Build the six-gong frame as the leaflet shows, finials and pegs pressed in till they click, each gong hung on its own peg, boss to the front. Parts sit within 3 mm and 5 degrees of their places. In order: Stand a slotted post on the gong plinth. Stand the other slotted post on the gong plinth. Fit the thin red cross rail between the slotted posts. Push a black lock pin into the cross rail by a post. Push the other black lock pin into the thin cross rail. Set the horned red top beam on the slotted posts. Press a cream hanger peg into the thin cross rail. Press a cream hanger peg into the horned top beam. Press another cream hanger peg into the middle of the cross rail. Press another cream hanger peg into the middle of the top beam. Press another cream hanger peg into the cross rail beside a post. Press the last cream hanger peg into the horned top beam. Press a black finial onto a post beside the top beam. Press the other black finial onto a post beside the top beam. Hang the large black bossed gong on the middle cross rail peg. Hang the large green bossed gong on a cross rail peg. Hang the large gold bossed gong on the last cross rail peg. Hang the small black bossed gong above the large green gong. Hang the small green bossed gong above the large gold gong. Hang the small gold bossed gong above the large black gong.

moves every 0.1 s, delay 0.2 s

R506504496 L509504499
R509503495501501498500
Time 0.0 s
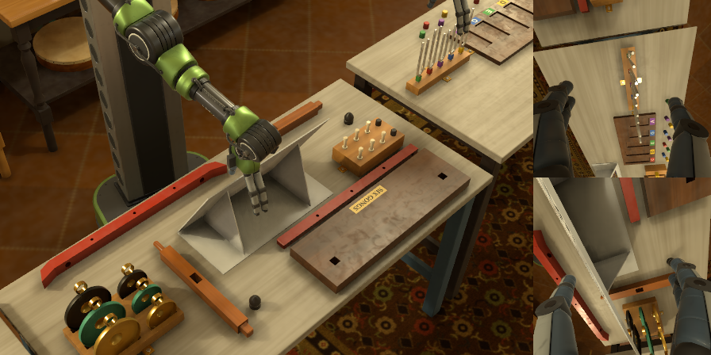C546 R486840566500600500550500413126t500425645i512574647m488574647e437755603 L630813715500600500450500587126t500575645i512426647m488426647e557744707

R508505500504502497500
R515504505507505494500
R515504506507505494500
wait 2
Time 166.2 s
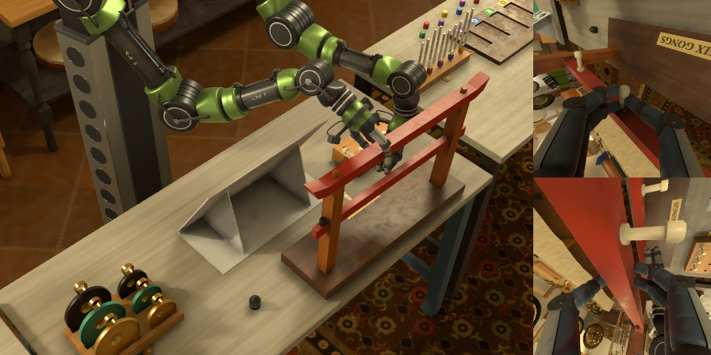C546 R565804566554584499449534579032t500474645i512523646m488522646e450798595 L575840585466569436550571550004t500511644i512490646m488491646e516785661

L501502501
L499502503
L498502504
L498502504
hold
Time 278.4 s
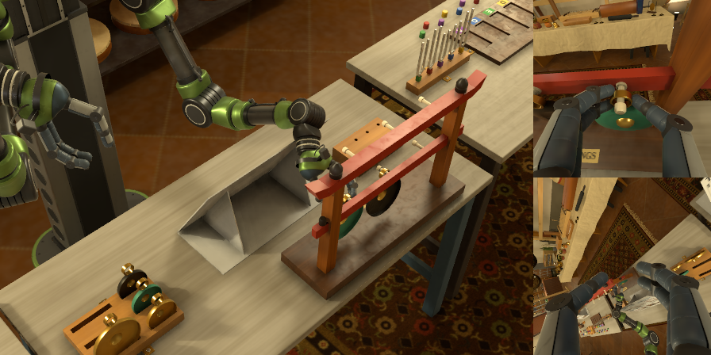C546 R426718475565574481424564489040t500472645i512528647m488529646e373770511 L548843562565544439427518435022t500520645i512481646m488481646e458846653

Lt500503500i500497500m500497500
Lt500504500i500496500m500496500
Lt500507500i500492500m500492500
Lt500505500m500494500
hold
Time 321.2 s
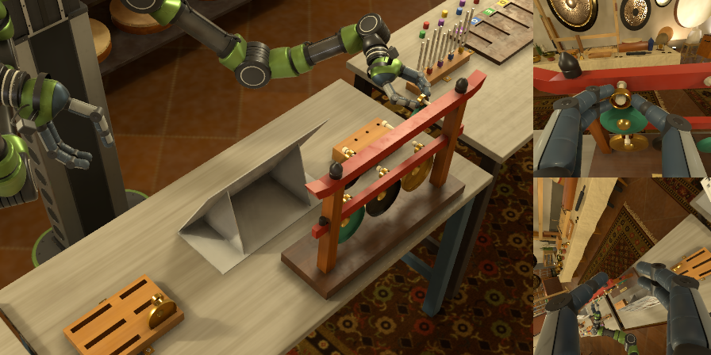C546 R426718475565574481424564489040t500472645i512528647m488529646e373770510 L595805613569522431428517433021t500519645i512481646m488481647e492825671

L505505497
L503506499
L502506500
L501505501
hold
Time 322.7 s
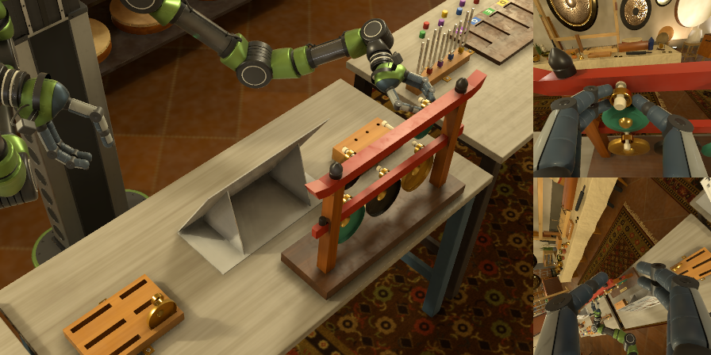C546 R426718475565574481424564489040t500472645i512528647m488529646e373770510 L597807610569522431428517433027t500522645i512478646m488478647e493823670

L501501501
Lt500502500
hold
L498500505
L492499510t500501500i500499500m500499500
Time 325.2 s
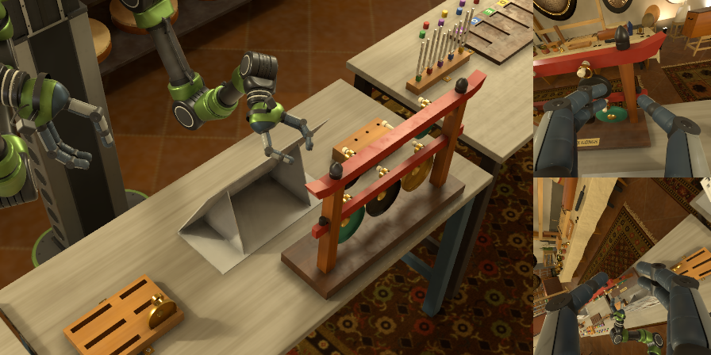C546 R426718475565574481424564489040t500472645i512528647m488529646e373770511 L517807566566535434425525438042t500530645i512471646m488471647e451848653

L434519452
L434522453
L433525455
L433527457
L433531459499500501500
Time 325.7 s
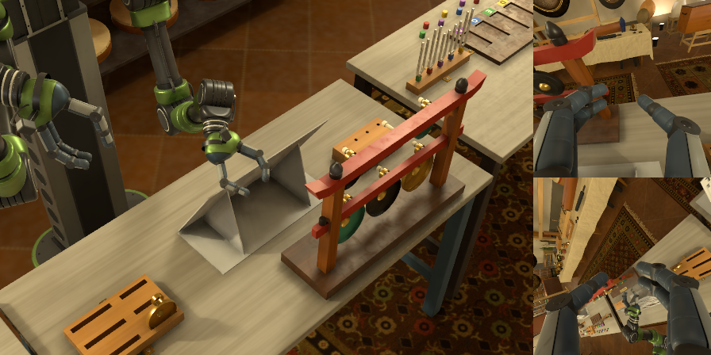C546 R426718475565574481424564489040t500472645i512528647m488529646e373770511 L489814544566537435425526439042t500530645i512471646m488471647e439850648

L433535462498500501500
L434539465
L434542467497500500500
L435545471496499500500
L435548474495499500500
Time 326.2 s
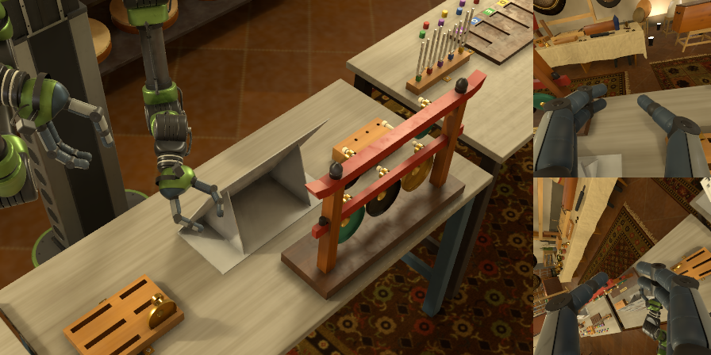C546 R426718475565574481424564489040t500472645i512528647m488529646e373770511 L463827528566537435425524438042t500530645i512471646m488471647e429851648

L436552478495499500500
L437555481495499500500
L442556485494499500500
L447556489494499500500
L458552492495500500500
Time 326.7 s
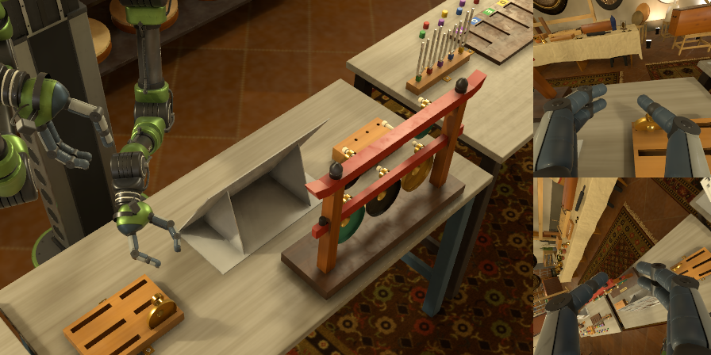C546 R426718476565574481424564489040t500472645i512528647m488529646e373770511 L438846517568533435427521435042t500530645i512471646m488471647e421852650

L470546494496500500500
L485534494
L497522493498500501500
L504511494
L506505496
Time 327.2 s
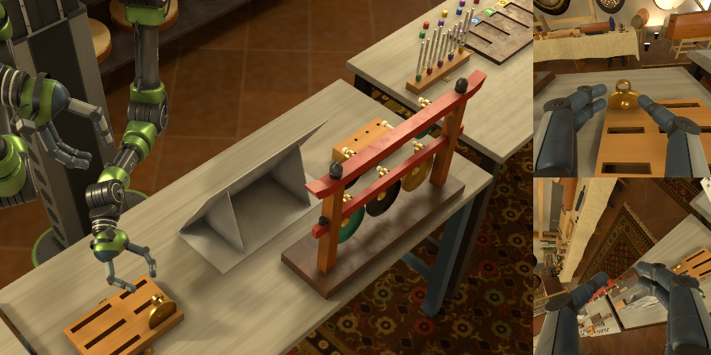C546 R426718475565574481424564489040t500472645i512528647m488529646e373770511 L425864513569529434428517433042t500530645i512471646m488471647e418852650

hold
L502501500
hold
L501500501
hold
hold
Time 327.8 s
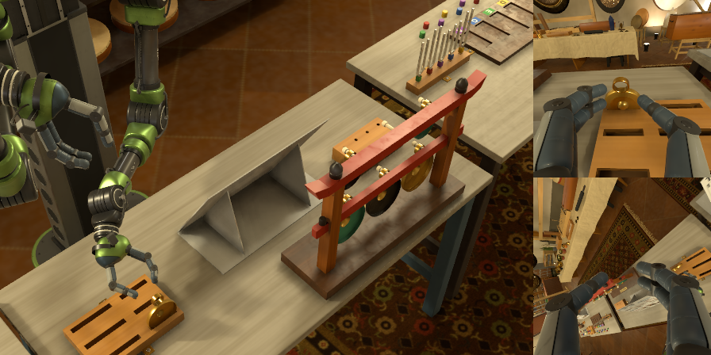C546 R426718475565574481424564489040t500472645i512528647m488529646e373770511 L426866511569529433428516433042t500530645i512471646m488471647e418851648

hold
hold
hold
L501499502
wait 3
L504501498
L508503495
L513504490
L516506487
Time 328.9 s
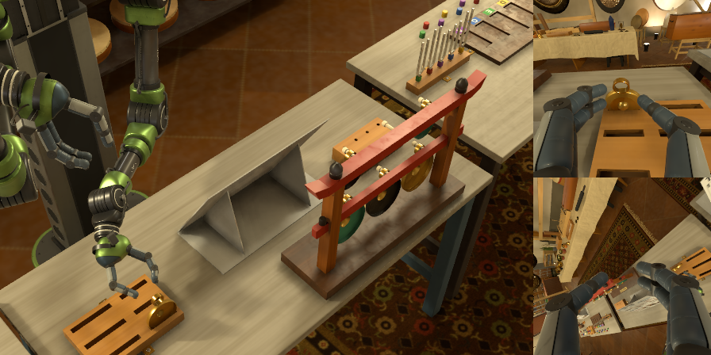C546 R426718476565574481424564489040t500472645i512528647m488529646e373770511 L426866511569529433428516433042t500530645i512471646m488471647e418851648

L519506484
L518506484500500499500t500497500i500504500m500505500
L514505489t500496500i500505500
Lt500496500m500505500
Lt500496500i500505500m500505500
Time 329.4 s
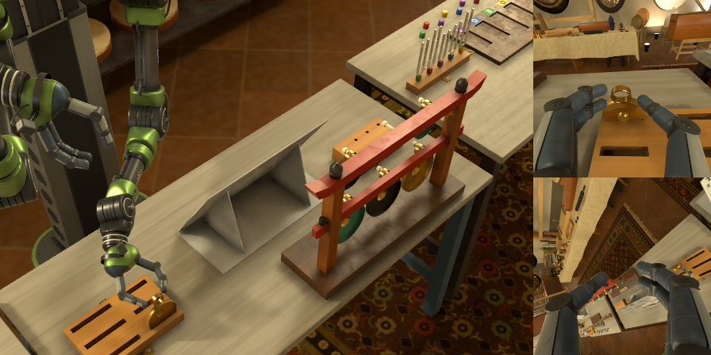C546 R426718475565574481424564489040t500472645i512528647m488529646e373770511 L432868506569529434428516432041t500530645i512471646m488471647e419850644

L502500501t500496500i500505500m500505500
Lt500496500i500505500m500505500
Lt500496500i500505500m500505500
Lt500496500i500505500m500506500
Lt500501500i500505500m500501499
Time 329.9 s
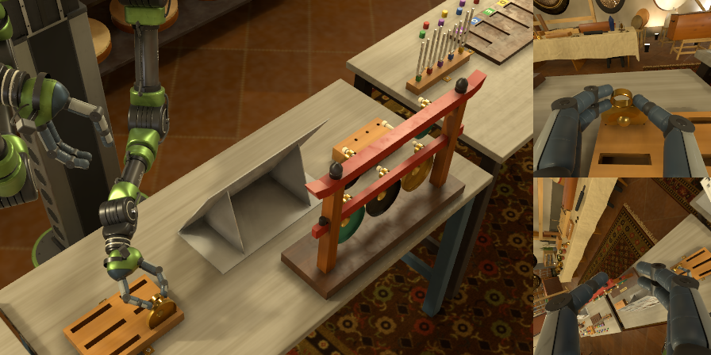C546 R426718476565574481424564489040t500472645i512528647m488529646e373770511 L434868504569529434428517433027t500523645i512479646m488480647e419849642

Lt500497499i500502499m500503499
Lt500490497i500506498m500508497
Lt500483494i500510496m500512496
L501499502i500511496m500512496
L501494502t500485494i500512495m500513495
L500487502i500512496
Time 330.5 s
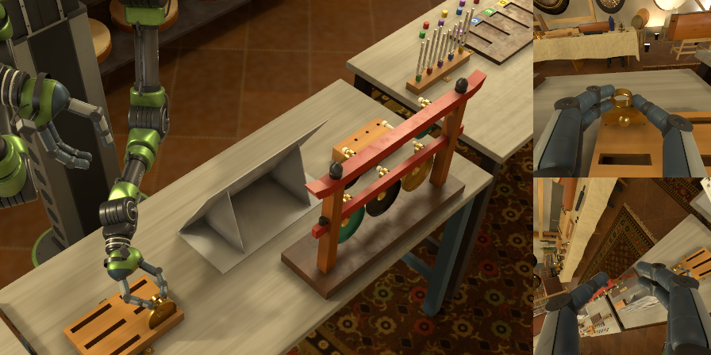C546 R426718475565574481424564489040t500472645i512528647m488529646e373770511 L434868504569529434428517433023t500521645i512482647m488481647e419849642

L500478501m500514495
L501472502
L503466502500500501500
L507463504501500501500
L518458508502500501500
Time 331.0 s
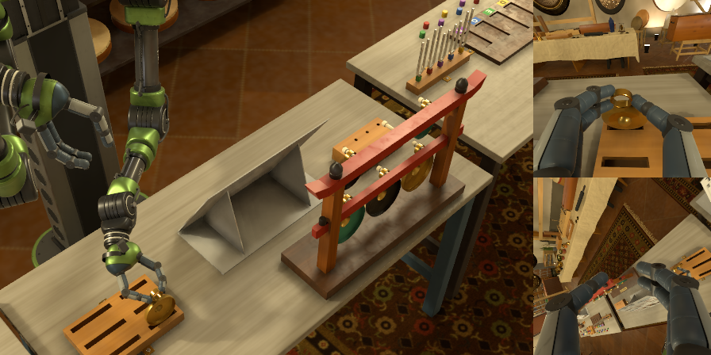C546 R426718475565574481424564489040t500472645i512528647m488529646e373770511 L434862504569529434428517433022t500520644i512482646m488482646e419849642

L531455514504500501500
L546453522505500502500
L557453530506501502500
L564455537506501502500
L567458541506501502500
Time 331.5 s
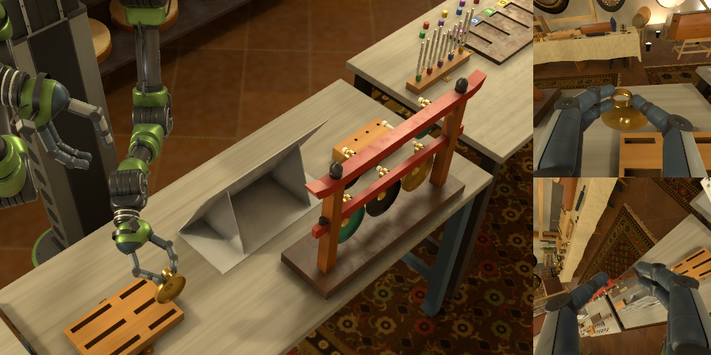C546 R426718475565574481424564489040t500472645i512528647m488529646e373770511 L443845508568533435428518433022t500520644i512482646m488482646e421849642

L568461544505500502500
L568463546504500502500
L568466548
L568467549502500501500
L569470550
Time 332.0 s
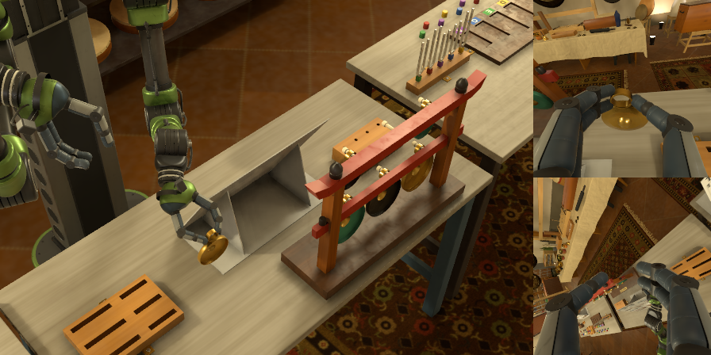C546 R426718476565574481424564489040t500472645i512528647m488529646e373770511 L467831522567539436426520436022t500520644i512482646m488482646e429850645

L569471551
L569474553
L568475554
L568477555499499499500
L568479556
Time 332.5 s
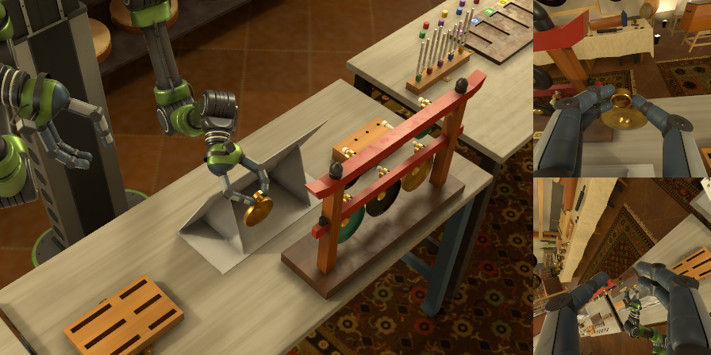C546 R426718475565574481424564489040t500472645i512528647m488529646e373770511 L496817544566541437426521436022t500520644i512482646m488482646e439850648

L568482556498499499500
L568484557497500499500
L568486558496500499500
L568487558496500499500
L568490558496499499500
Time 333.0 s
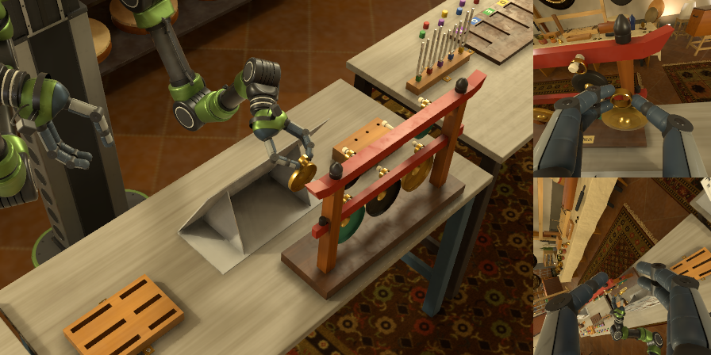C546 R426718475565574481424564489040t500472645i512528647m488529646e373770511 L522810565566538436426520436022t500520644i512482646m488482646e451848652

L568491557496499499500
L567493555496499499500
L565494550496499499500
L558497539
L549498527498500499500
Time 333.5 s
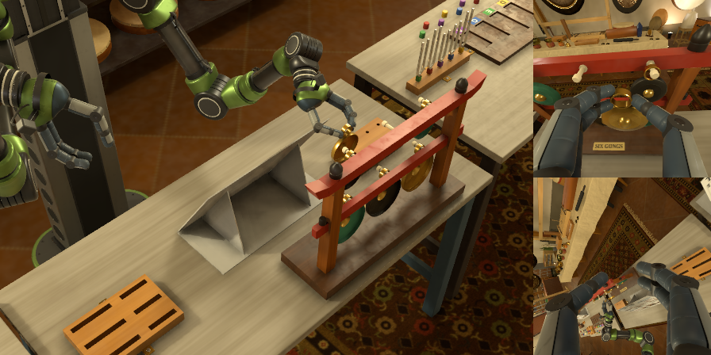C546 R426718476565574481424564489040t500472645i512528647m488529646e373770511 L548805587567534434427517434022t500520644i512482646m488482646e465844659

L536500511
L525500501
L514500496
L508501497t500486495i500513495
hold
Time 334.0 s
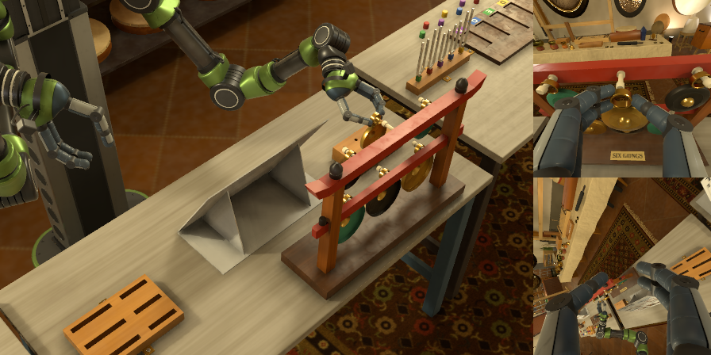C546 R426718475565574481424564489040t500472645i512528647m488529646e373770510 L565804594567532433427516434022t500520644i512482646m488482646e476838663

hold
L501501501
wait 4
L500501501
hold
L500502501
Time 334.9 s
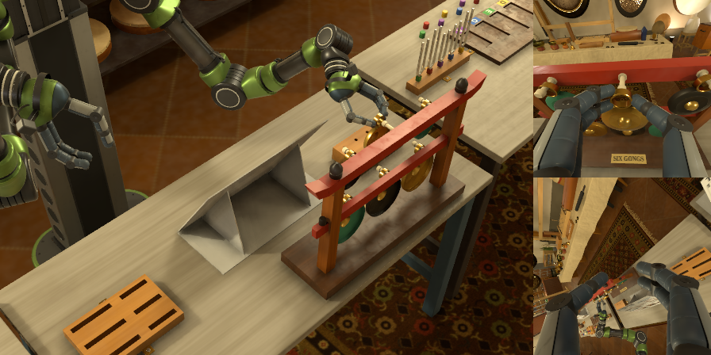C546 R426718475565574481424564489040t500472645i512528647m488529646e373770510 L566804593567532433427516434021t500520644i512482646m488482646e477837662

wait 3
L501501500499499498500
L503502498499498496500
L506502495
L510501491
L512501489500499499500
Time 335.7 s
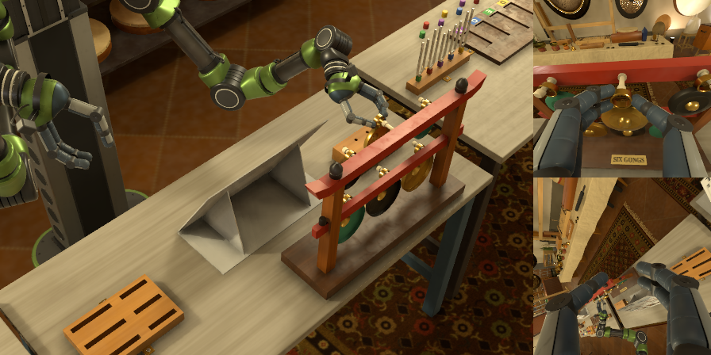C546 R426718475565574481424564489040t500472645i512528647m488529646e373770510 L566805593568530434428517433021t500520644i512482646m488482646e476838662

L513501488
L511502489
L509502492
L506503494
L504505497
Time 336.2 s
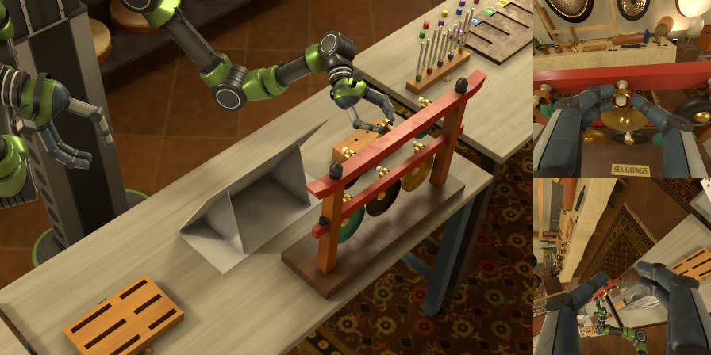C546 R426718475565574481424564489040t500472645i512528647m488529646e373770510 L570805589570529435429518432021t500520644i512482646m488482646e478836660

L503506499
L502506501
L501505501
hold
hold
